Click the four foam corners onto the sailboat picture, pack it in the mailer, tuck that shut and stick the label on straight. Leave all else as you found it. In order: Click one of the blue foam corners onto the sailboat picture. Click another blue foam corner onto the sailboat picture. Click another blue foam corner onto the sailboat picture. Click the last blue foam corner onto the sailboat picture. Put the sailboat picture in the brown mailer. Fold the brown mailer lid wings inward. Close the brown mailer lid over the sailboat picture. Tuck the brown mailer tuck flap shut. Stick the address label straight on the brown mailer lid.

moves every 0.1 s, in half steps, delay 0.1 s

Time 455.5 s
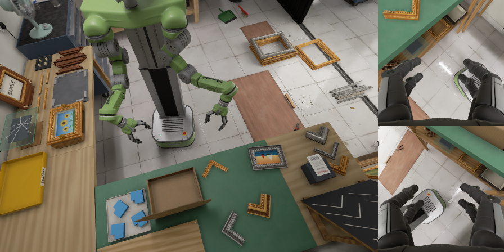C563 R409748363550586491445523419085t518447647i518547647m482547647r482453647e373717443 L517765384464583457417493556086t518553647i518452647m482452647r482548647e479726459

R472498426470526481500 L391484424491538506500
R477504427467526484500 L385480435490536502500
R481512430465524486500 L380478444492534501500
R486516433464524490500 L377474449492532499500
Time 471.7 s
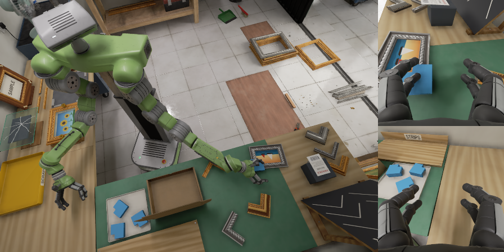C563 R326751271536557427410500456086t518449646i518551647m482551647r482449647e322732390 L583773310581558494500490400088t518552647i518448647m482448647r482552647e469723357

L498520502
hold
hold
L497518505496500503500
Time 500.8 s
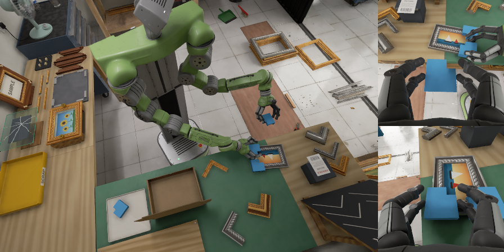C563 R581777347581558508508502400066t518459646i518541647m482541646r482459646e459730370 L600752386520573435404501472066t518541646i518460647m482459647r482541647e515728436

Lr500498500
Rr500503500
Rm500497501
R498496500r500504500 Lm500502499
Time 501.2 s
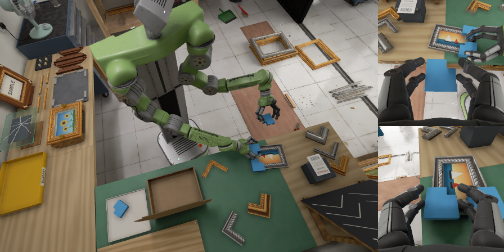C563 R581777347581558507508502400066t518459646i518541647m482542646r482458647e459730370 L600752386520573435404501472066t518541646i518460647m482459647r482541647e515728436

Lr500498499
Rm500496500
Rm500495500r500504500
Rm500495499 Lm500501500
Rt500494500i500506500m500500499r500499500
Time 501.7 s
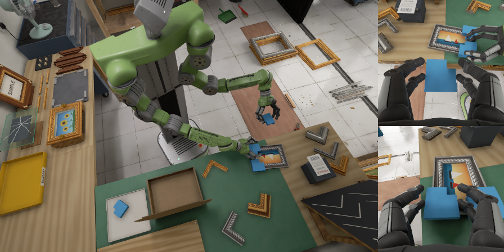C563 R581777347581558507508502400066t518459646i518541647m482543647r482458647e459730370 L600752386520573435404501472066t518541646i518460647m482459646r482541646e515728436

R496496503t500490500i500510500m500506499r500493500 Lm500501501
Rm500507500r500492500
R496496501i500505500m500507500r500493500
R498496500m500504500 Lm500502500
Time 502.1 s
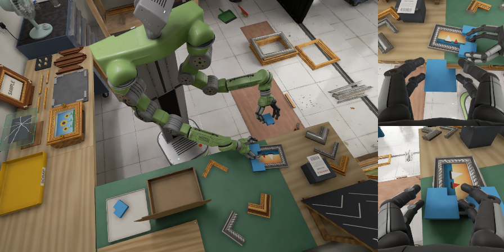C563 R581777347581558507508502400082t518451646i518549647m482547646r482453647e458730370 L600752386520573435404501472066t518541646i518460647m482459647r482541646e515728436

R498496500r500499500
R498488500
R496472501
R496466513502502500500
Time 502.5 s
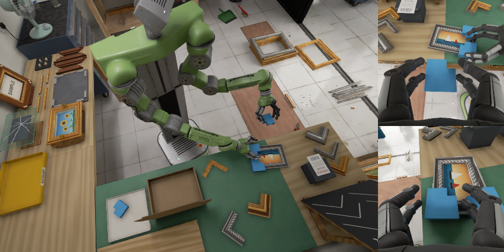C563 R581776347581558507508502400085t518449646i518550647m482550646r482450647e458730370 L600752386520573435404501472066t518541646i518460647m482459647r482541646e515728436

R498476535506506499500 Lm500502500
R498490555510508500500
R499496561512508500500
R499502551508506499500
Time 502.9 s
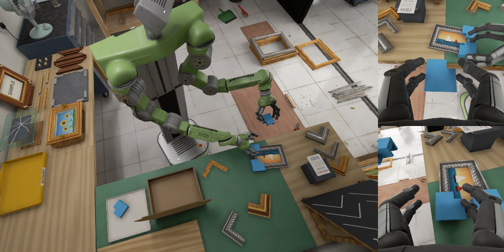C563 R581771354581558507504506400085t518449646i518550647m482550646r482450647e456729373 L600752386520573435404501472066t518541646i518460647m482459647r482541646e515728436

R499512527504502499500
R497520507
R496524499
R496520499
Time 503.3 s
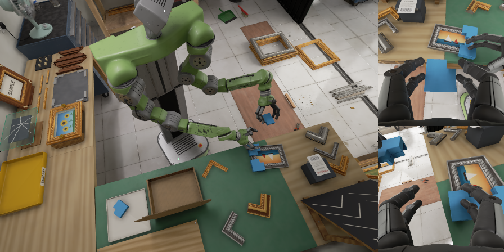C563 R581773361582557507502510401085t518449646i518550647m482550646r482450647e456730376 L600752386520573435404501472066t518541646i518460647m482459647r482541646e515728436

R494518501 Lr500499501
hold
hold
Lr500498500
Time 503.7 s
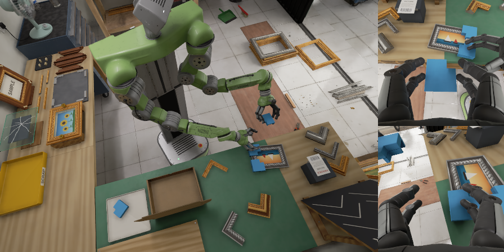C563 R581774360582556506502508400085t518449646i518550647m482550646r482450647e456731376 L600752386520573435404501472066t518541646i518460647m482459647r482541647e515728436

Rm500502501 Lm500502499
R494504501i500501500r500499500 L504498499
R494484501m500503501 L512498498r500498499
R496462501 L517500495
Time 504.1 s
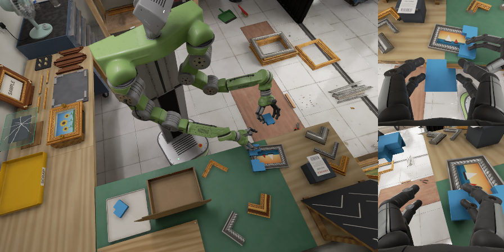C563 R581774361582557507502509400085t518449646i518550647m482551647r482449647e456731376 L601752386520573435404501472066t518541646i518460647m482459646r482541647e515728436

R498444500m500501500 L519498493
R482438489m500499500 L521498490500500500500m500501500
R457428465498500502500 L524500486
R433434445499500504500 L523502482500502500500m500501501
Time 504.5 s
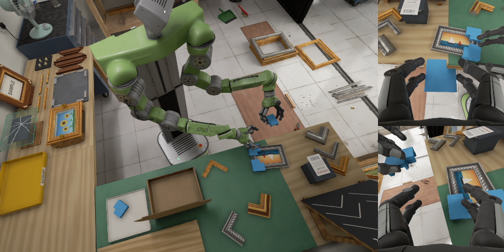C563 R579763359582558507502510400085t518449646i518551647m482552647r482449647e454729376 L606752384519573435404501472066t518541646i518460647m482459646r482541646e520728435

R417452432499498506500 L519502480
R408470427499498506500 L515502481500502500500
R406478428499498506500 L513502481500504500500m500502500
R404484428497498505500 L509502482500504500500
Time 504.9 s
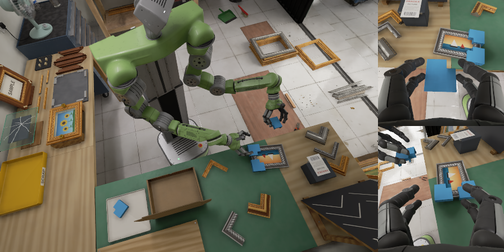C563 R561753344579561507502509400085t518449646i518551647m482551647r482449647e444728373 L611753380518574435403500474066t518541646i518460647m482459647r482541646e525727433

R402486428497500505500 L507500482
R400490429499500506500 L505502485500502500500
R398492431499500506500 L505502485500504500500
R398496431499502504500 L505504483
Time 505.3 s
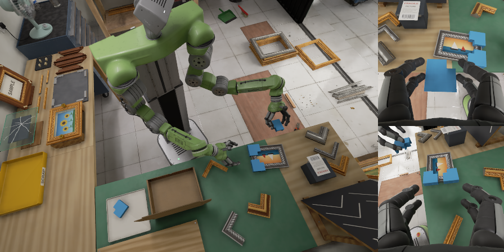C563 R541751329577564506502507400085t518449646i518551647m482551647r482449647e435728372 L613754376516574434403500477066t518541646i518460647m482459647r482541646e529726432

R397498433499504504500 L505502483500502500500
R397498435499504504500e473502497 L503502483500502500500
R395498438499504504500e477502496 L503500483500504500500
R393500438499506504500e477498496 L503502483
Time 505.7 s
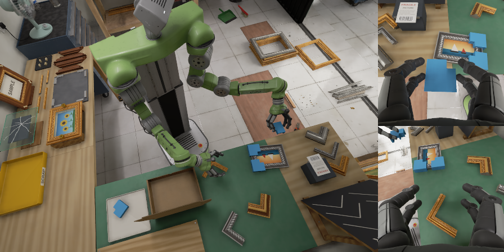C563 R519750315575565504499506400085t518449646i518551647m482551647r482449647e427728372 L614755372514574434402499479066t518541646i518460647m482459647r482541646e532726430

R392500440499506504500e479496496 L503502483500502500500
R390502445499508504500 L501504484500502500500m500502499r500499501
R389502447499510504500 L503502485500504500500
R387502449499510504500 L503502485
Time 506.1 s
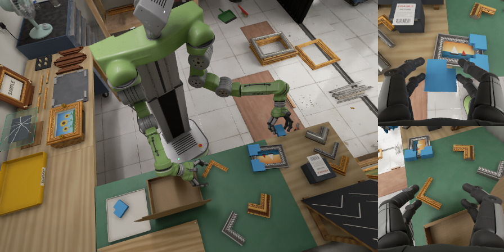C563 R497750302574567499494506400085t518449646i518551647m482551647r482449647e422727372 L615756368512574434402499481066t518541646i518460647m482459646r482541647e534725429

R388504451499512504500 L503502485500502500500r500498500
R386506453499512504500 L503504483500502500500
R386506455499514504500 L503502483500504500500m500501500
R385506458499514504500 L503502485
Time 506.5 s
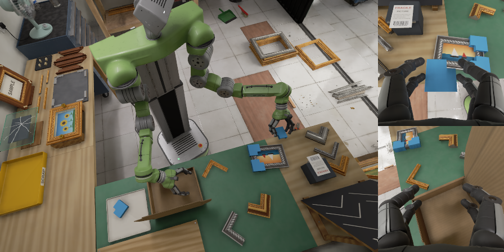C563 R473751292572569493485505401085t518449646i518551647m482551647r482449647e419726371 L617757364510574434401499483066t518541646i518460647m482459646r482541647e537724427

R385508460499514504500 L503504485500502500500r500498499
R383510462499516504500 L501504486500502500500m500501501
R383510462499516504500 L503504483
R384512464499516504500 L503504483500502500500
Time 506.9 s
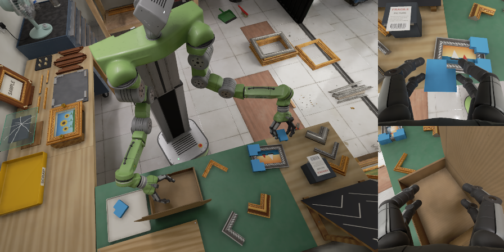C563 R449753283569571484474503403085t518449646i518551647m482551647r482449647e415725368 L618758361509574434401498485066t518541646i518460647m482459647r482541646e539724426

R384512464499516504500e473504472 L503506485500504500500e507496495
R384514464499516504500e482504481 L503504485e513498492
R384512464499516504500 L503506485500504500500
R382512464499516504500 L503506483
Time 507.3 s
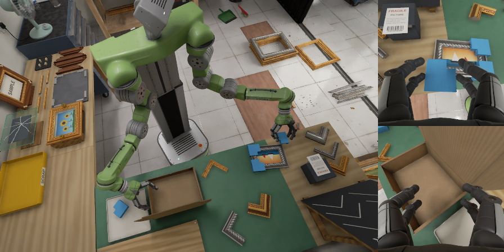C563 R424756275565572476464502407085t518449646i518551647m482551647r482449647e409724363 L619760357507574433401498487066t518541646i518460647m482459647r482541646e541723424

R382514466499516506500 L503510483500502500500
R384516466499516506500 L503512485500504500500m500502499
R384514466499516504500 L503512485
R384514466501514504500 L505514485498504500500
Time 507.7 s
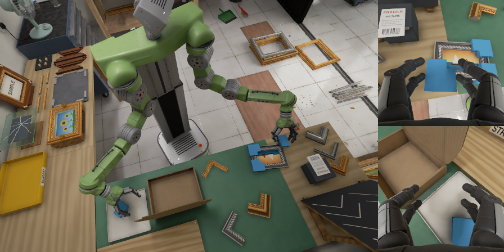C563 R400759267560574469454501411085t518449646i518551647m482551647r482449647e400722355 L620762353505574433400498490066t518541646i518460647m482459647r482541646e544723422

R384516466501514504500 L505516485
R408512476501512504500 L504512487500502500500
R454504490
R487500498
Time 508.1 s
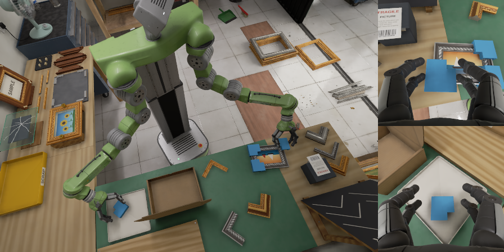C563 R379762261556575465446501416085t518449646i518551647m482551647r482449647e388718346 L621765350503574433400498492066t518541646i518460647m482459646r482541646e547722420

Lm500502500
hold
Lr500499501
hold
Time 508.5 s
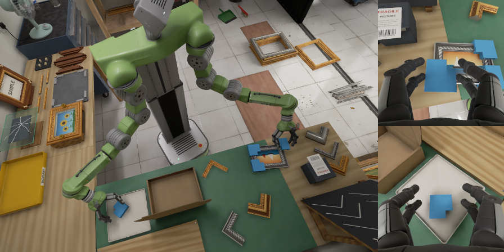C563 R379762261556575465446500416085t518449646i518551647m482551647r482449647e388718346 L621765350503574433400498492066t518541646i518460647m482459646r482541646e547722420

R502500502 L500500502m500501501
Lr500498500
hold
hold
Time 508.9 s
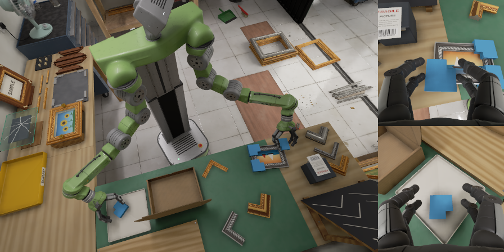C563 R379762260556575465446500416085t518449646i518551647m482551647r482449647e388718346 L621766350503574433400498492066t518541646i518460647m482459647r482541647e547722420

L500514500
L500528500500502498500
L500534500m500502499r500498499
L500532500500500498500
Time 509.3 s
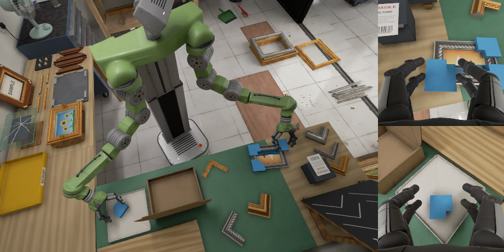C563 R379762261556575465446500416085t518449646i518551647m482551647r482449647e388718346 L621770350503574433400498493066t518541646i518460647m482459647r482541647e547723420

L500526500
L498520500500500498500
L496510499
L493504495r500499500
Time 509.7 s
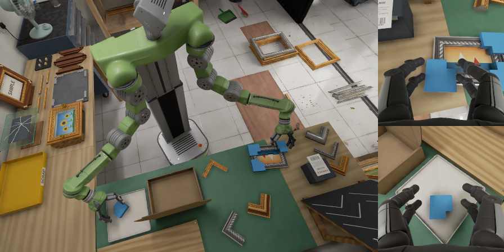C563 R379762261556575465446500416085t518449646i518551647m482551647r482449647e388718346 L621775349504574433400499493066t518541646i518460647m482459646r482541646e547725420

L495502497
L498506500m500502500
L498508502
L498508502
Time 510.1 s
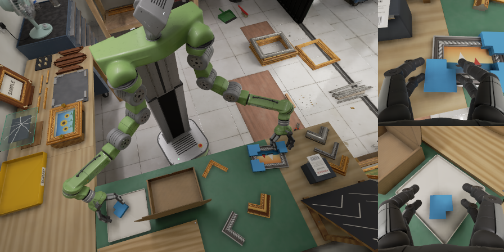C563 R379762261556575465446500416085t518449646i518551647m482551647r482449647e388718346 L620776349504574433400499493066t518541646i518460647m482459646r482541646e546725419

L500504502
hold
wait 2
Lt500506500i500494500m500496500r500504500
Lt500511500i500488500m500489500r500511500
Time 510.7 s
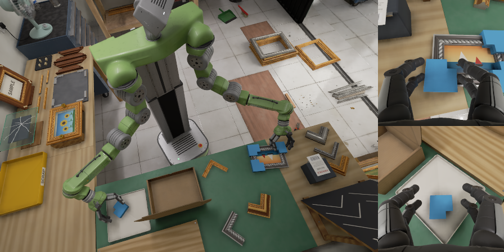C563 R379762261556575465446500416085t518449646i518551647m482551647r482449647e388718346 L620777349504574433400499493066t518541646i518460647m482458646r482542646e546726419

L500496502m500488500r500512500
Lm500493500r500507500
Li500498500r500502500
Lr500499500
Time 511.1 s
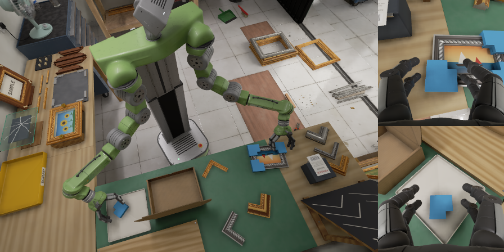C563 R379762261556575465446500416085t518449646i518551647m482551647r482449647e388718346 L620777349504574433400499493087t518551646i518449647m482448647r482553647e546725419

hold
L498498502
hold
L498496502
L500486502
L500470500
